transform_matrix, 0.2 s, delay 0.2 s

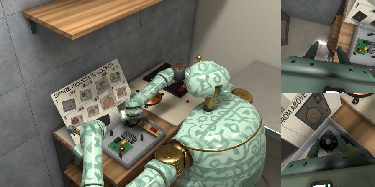R 522 33 30, 41 -28 -87, -53 -85 2, 53. L 401 403 153, 37 2 -93, 6 -100 0, 59. Base. Camera -297 812 1079, 55 -57 -61, -71 -70 1
right matrix: 0.740 -0.532 0.412 0.522 -0.451 -0.846 -0.284 0.033 0.500 0.025 -0.866 0.030; gripper: 0.053
left matrix: 0.926 0.055 0.372 0.401 0.052 -0.998 0.018 0.403 0.373 0.003 -0.928 0.153; gripper: 0.059
base: 0.000 0.000 0.000

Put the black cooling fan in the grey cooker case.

right matrix: 0.738 -0.532 0.414 0.525 -0.441 -0.846 -0.301 0.030 0.510 0.039 -0.859 0.022; gripper: 0.047
left matrix: 0.927 0.055 0.372 0.401 0.052 -0.998 0.018 0.403 0.372 0.002 -0.928 0.153
